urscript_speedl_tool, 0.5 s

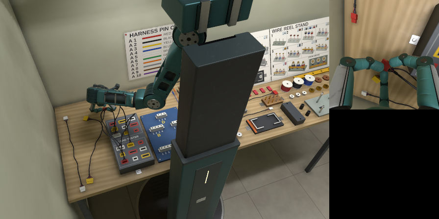R -284 1086 972, 2 98 20, 7 20 -98, 18, tips 0 -10 129, 18 10 136, -18 10 137. Base. Camera 1924, 1 75 67, 100 -2 0

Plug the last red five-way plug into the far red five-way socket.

speedl(in_tool([0.060, 0.112, -0.042, -1.01, 0.15, -0.32]), a=5)
rq_move(251)
set_thumb([0.000, 0.000, 0.000])
set_index([0.000, 0.000, 0.000])
set_middle([0.000, 0.000, 0.000])
set_base([0.000, 0.000, 0.000])
